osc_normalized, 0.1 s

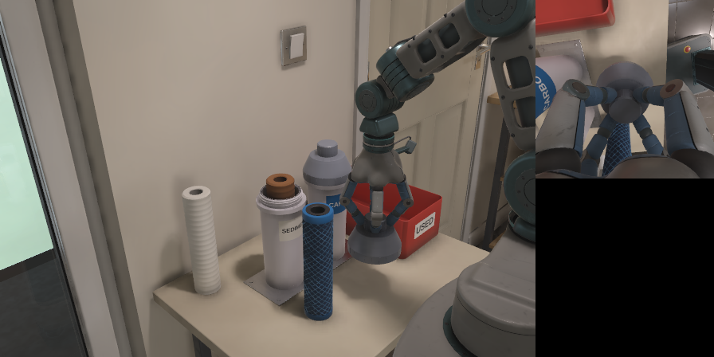R 360 -260 179, -1 0 -100, -43 90 0, 39, tips 0 -28 155, 29 0 156, 0 29 156, -28 0 156. Camera 6 592 716, 53 -73 -43, -82 -57 -5

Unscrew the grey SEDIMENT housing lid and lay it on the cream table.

[-0.007, -0.004, -0.136, -0.004, 0.005, -0.076, 0.70, 0.000, 0.000, 0.000, 0.000, 0.000, 0.000, 0.000, 0.000, 0.000, 0.000, 0.000, 0.000]
